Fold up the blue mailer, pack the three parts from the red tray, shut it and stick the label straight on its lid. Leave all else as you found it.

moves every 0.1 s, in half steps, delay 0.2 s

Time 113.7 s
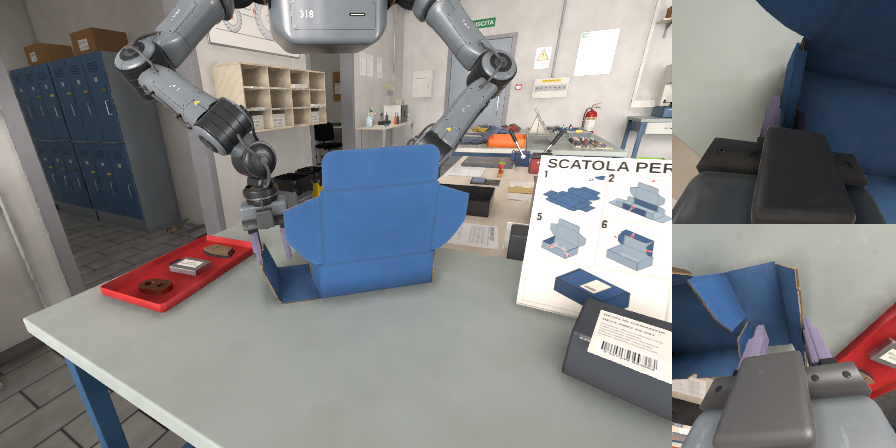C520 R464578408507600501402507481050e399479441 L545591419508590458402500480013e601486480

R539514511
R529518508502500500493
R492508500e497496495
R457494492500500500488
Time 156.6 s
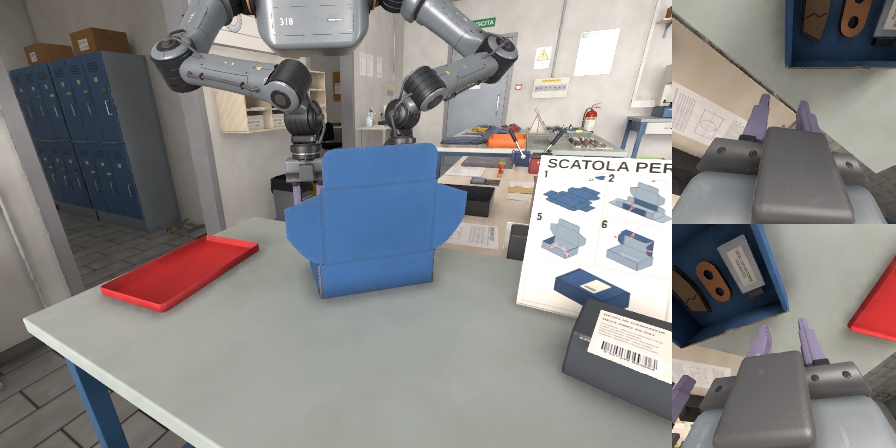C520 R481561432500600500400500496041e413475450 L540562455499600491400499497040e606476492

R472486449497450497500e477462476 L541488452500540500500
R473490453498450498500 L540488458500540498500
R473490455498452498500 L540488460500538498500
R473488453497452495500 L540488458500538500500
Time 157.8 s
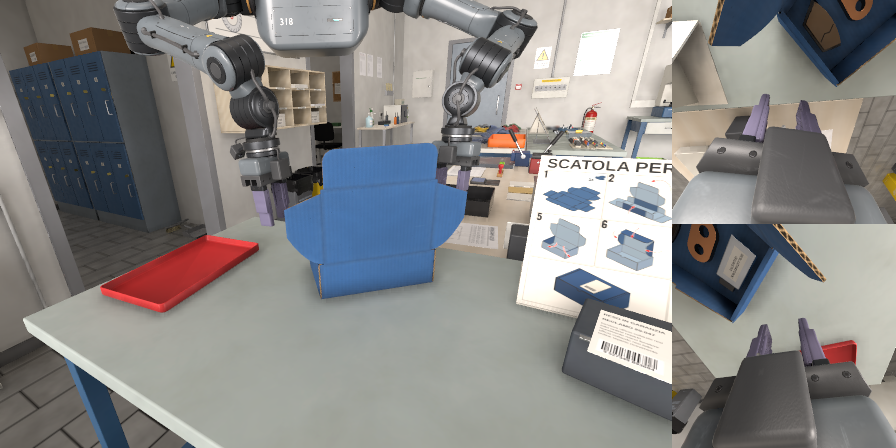C520 R465554404508600499454503411041e403458441 L564555429494600494431500573040e613462486

R505488458497448495500 L517488449500542498500
R505488458497448495500 L516488448500542500500
R505488460497448497500 L517488451500542500500
R504488462497450497500 L514488454500538498500
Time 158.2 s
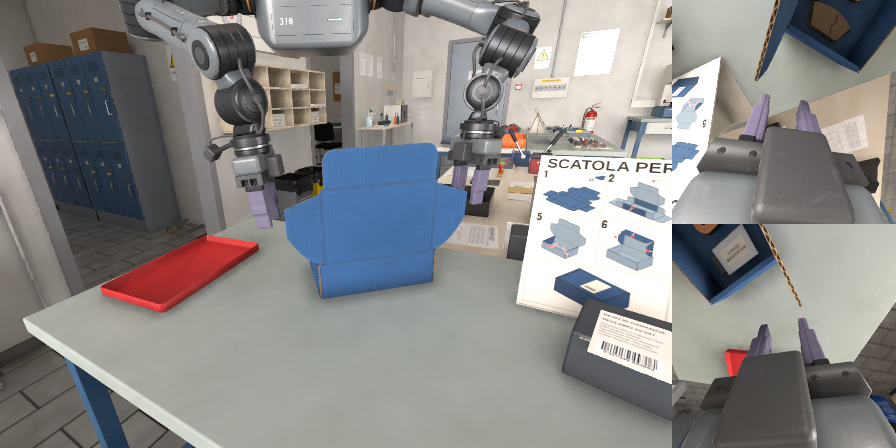C520 R465552394511599501492502400041e407452438 L569552418493600497458500591040e611460480

R503492476498470498500 L510492472500524498500
R499498494
hold
R500500500
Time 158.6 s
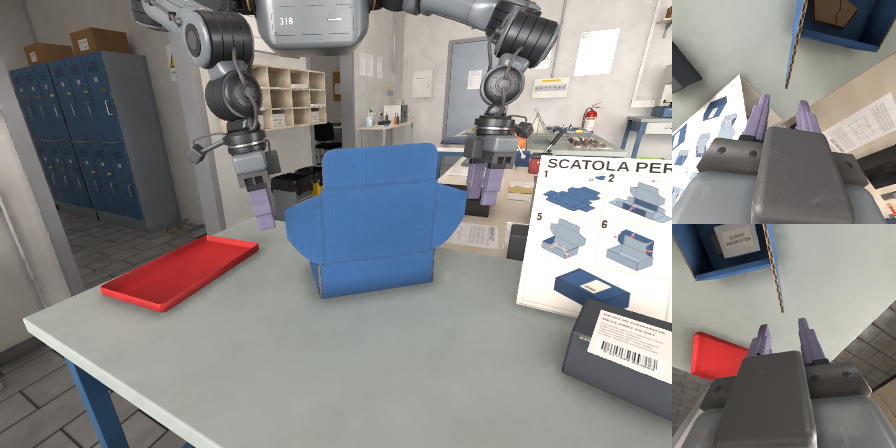C520 R466550388512599503521500402041e414449436 L572550410493600499479500598040e607458473

hold
hold
R541502509500498500500 L461500491
R576502517 L425500486
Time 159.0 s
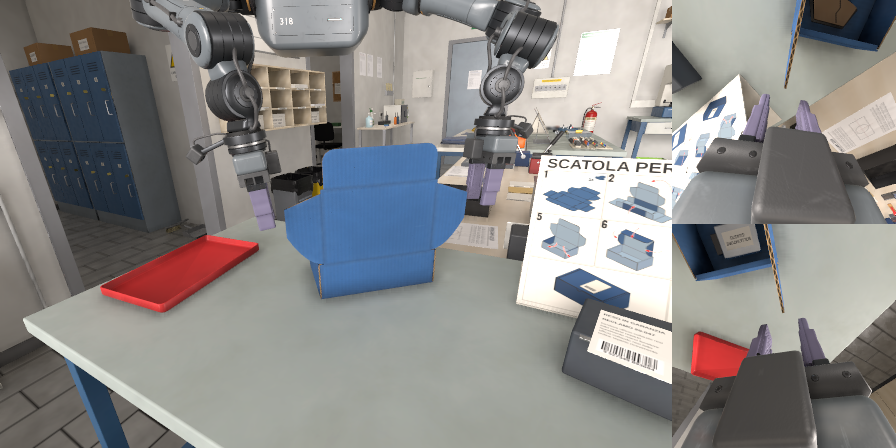C520 R466550388512599503521500402041e414448436 L572550410493600499479500598040e607458473

R566500515 L438500486
R533500507 L467500493
R514500503 L486500499
hold
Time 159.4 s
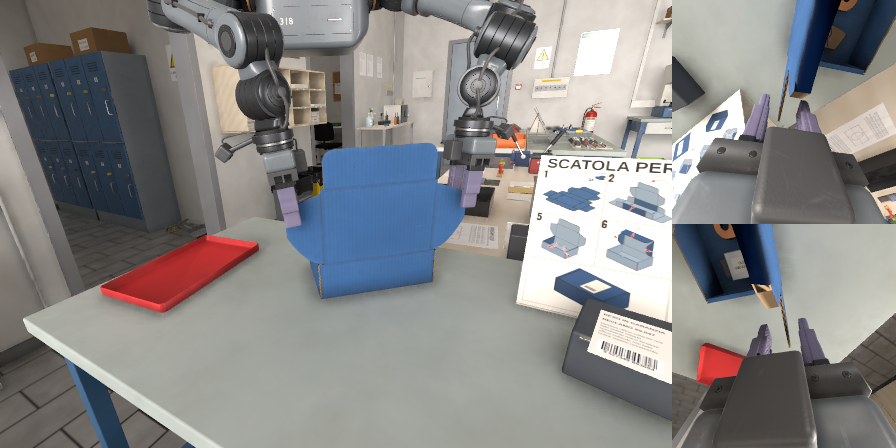C520 R478550390512599503521500402041e422450435 L560550408493600499479500598040e602460469

R502500500 L500500500
R502500500500500500460 L500500500500500500460
hold
hold
hold
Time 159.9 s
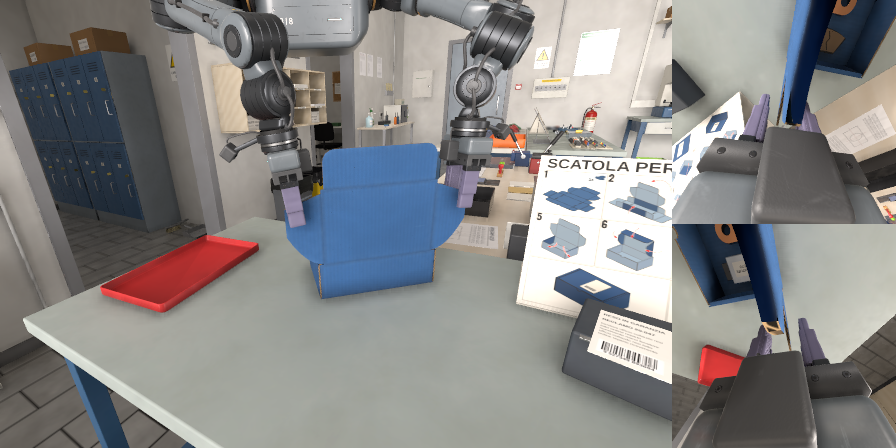C520 R479550390512599503521500402041e423450435 L559550408493600499479500598040e601461468

hold
hold
hold
hold
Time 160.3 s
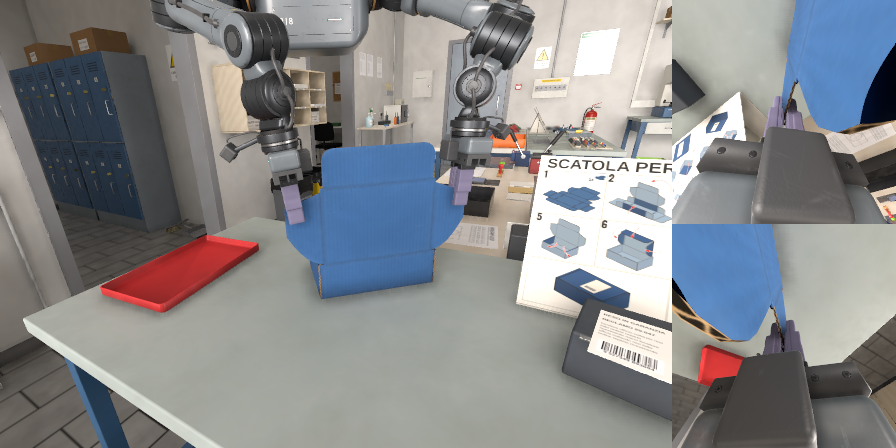C520 R479550390512599503521500402007e423450435 L559550408493600499479500598006e601461468

R500500502500502500500 L500500500500498500500
R499500506500514500500 L497500505500486500500
R500500510500528500500 L494500511500472500500
R501500515500534500500 L491500512500466500500
R503500515500534500500 L491500512500466500500e507500508
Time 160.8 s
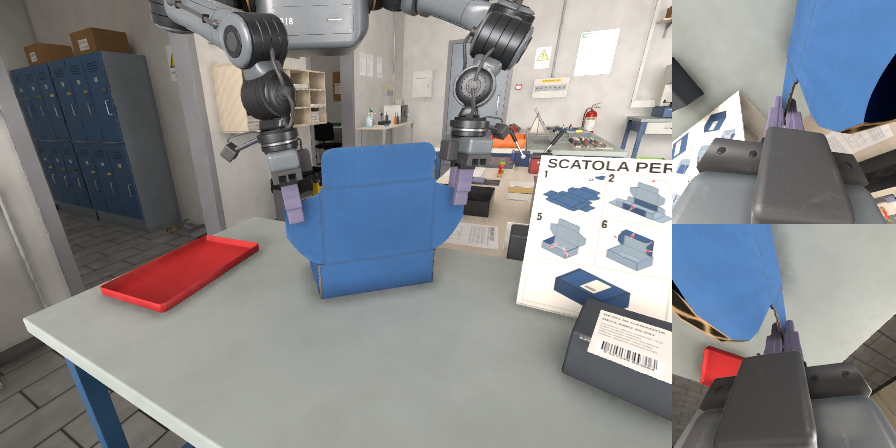C520 R479550391512599502517500401006e422450436 L559550408493600498475500597006e601461468

R503500515500534500500 L489500512500466500500e507494504
R503500515502534500500 L489500512500466500500e508492502
R503500515502534500500e489506504 L489500512500464500500e505496503
R503500515500534500500e487506503 L489500512502464500500
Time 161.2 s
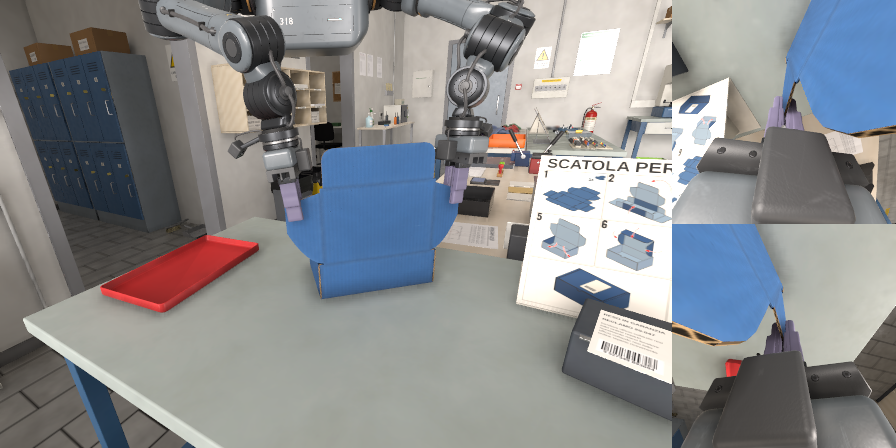C520 R479550394512599498491499400006e417453437 L558550411494600496451500587006e603461471

R505500513500534500500 L490500510502466500500
R507500514502534500500 L488500508500466500500
R510500512502534500500 L486500507500464500500
R510500512500534500500 L486500507500466500500e498498498
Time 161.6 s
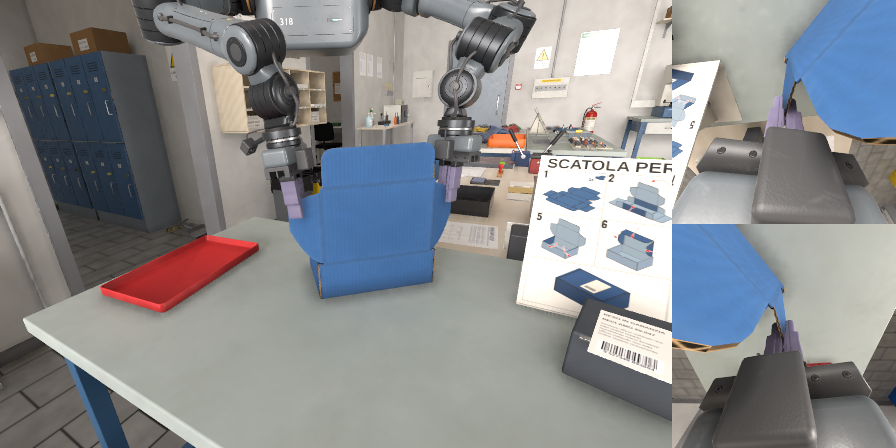C520 R479550397512599495465500406006e414455438 L556550414495600495430500571006e604462472

R512500513500534500500 L486500507500466502500e499492494
R512500513500534500500 L486500507500466502500e499496496
R512500513502532500500 L486500507500466500500e495504497
R510500512502532500500 L487500505500466500500e495500495
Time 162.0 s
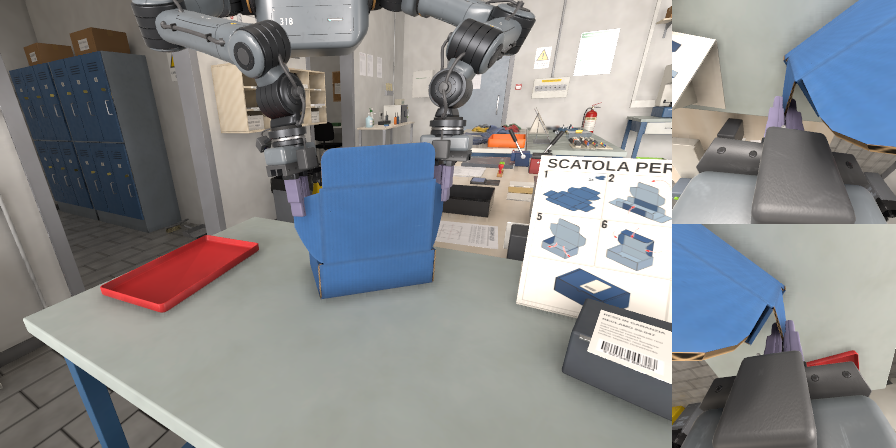C520 R481550400510599492442500419006e413457439 L553550416497600494414500551006e604462471

R512500511500532500500 L485500505500466502500e496494491
R512500509500532500500 L485502503498466502500e495498493
R515502507500534498500 L485502501498466502500
R515502507498534498500 L486502499498466502500
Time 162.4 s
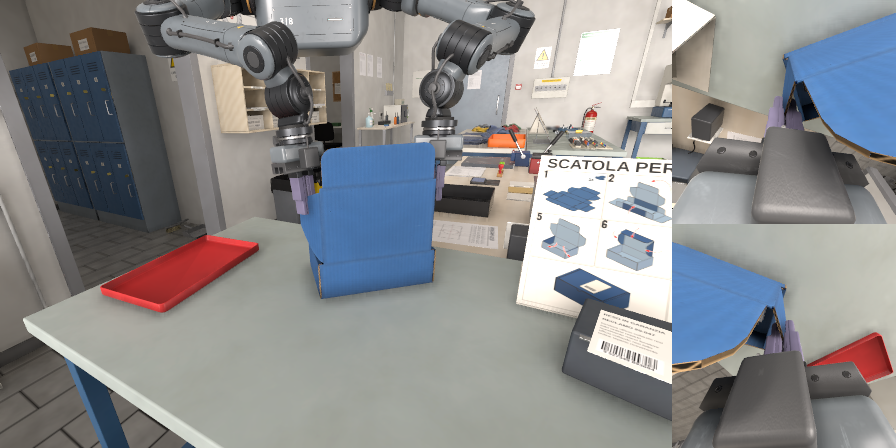C520 R483550402508599490423500436006e414460440 L550550418498600493404500526006e603461470

R515502507498532500500 L486502499498468500500e492500492
R515502507498532500500 L486502499498468500500e493492486
R515502507498532498500 L484502499498466502500e492498490
R515502507498532498500 L486502499498466502500
